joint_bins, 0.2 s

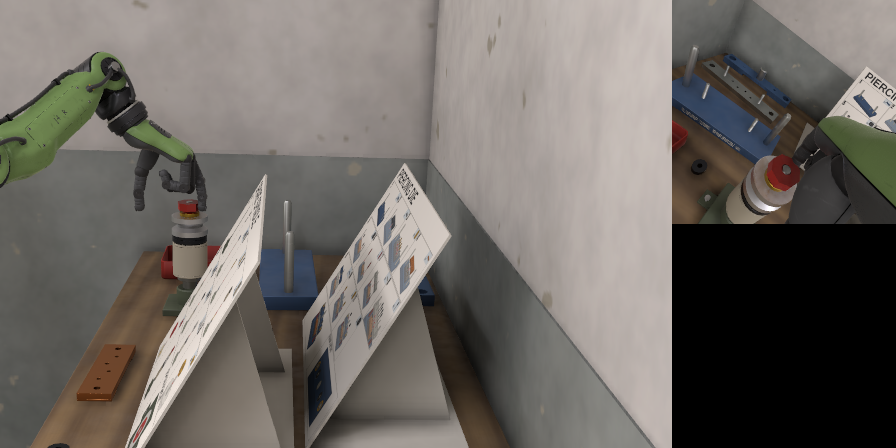R joints 1 29 116 -94 55, 454 -359 180, 1 0 -100, 65 -76 0, 56, tips 15 -1 125, 11 98 124, 6 43 74, -10 40 66. Torso joints 885. Base. Camera -556 -1368 518, 80 55 -25, 57 -82 3

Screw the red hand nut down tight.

128 128 128 128 128 108 128 128 128 129 128 128 128 128 128 128 128 128 128 128 128 128
